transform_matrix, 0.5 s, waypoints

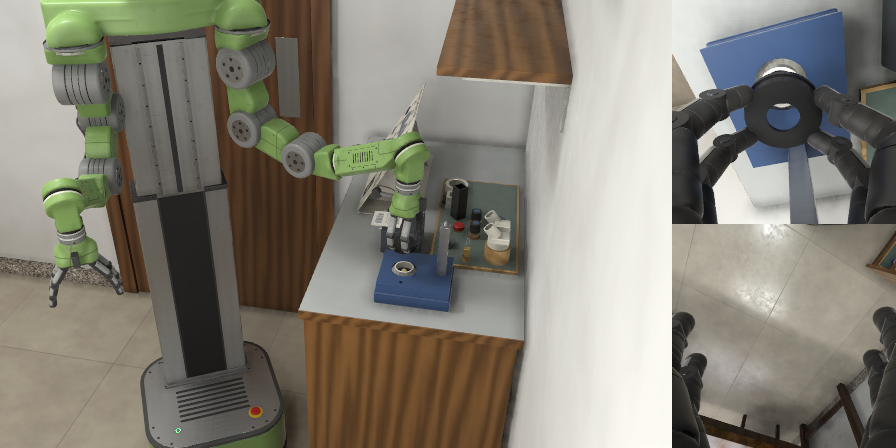R 372 -267 124, 0 0 -100, 0 100 0, 126, tips 18 -74 147, 18 74 147, -18 74 147, -18 -74 147. L 434 505 143, 0 0 -100, -71 71 0, 42, tips 19 28 146, 18 -30 146, -18 -28 146, -18 27 146. Base. Camera 1807 -93 1155, -80 24 -54, 30 95 -1
right matrix: -1.000 0.000 -0.001 0.372 0.000 1.000 -0.001 -0.267 0.001 -0.001 -1.000 0.124; gripper: 0.126; thumb: 0.018 -0.074 0.147; index: 0.018 0.074 0.147; middle: -0.018 0.074 0.147; ring: -0.018 -0.074 0.147
left matrix: -0.706 -0.708 -0.003 0.434 -0.708 0.706 0.000 0.505 0.002 0.002 -1.000 0.143; gripper: 0.042; thumb: 0.019 0.028 0.146; index: 0.018 -0.030 0.146; middle: -0.018 -0.028 0.146; ring: -0.018 0.027 0.146
base: 0.000 0.000 0.000

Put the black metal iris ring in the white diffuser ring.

right matrix: -1.000 0.000 -0.002 0.372 0.000 1.000 0.001 -0.268 0.002 0.001 -1.000 0.123
left matrix: -0.706 -0.708 0.002 0.437 -0.708 0.706 -0.002 0.503 0.000 -0.003 -1.000 0.099; gripper: 0.027; thumb: 0.019 0.013 0.141; index: 0.020 -0.007 0.138; middle: -0.016 -0.005 0.138; ring: -0.016 0.005 0.139
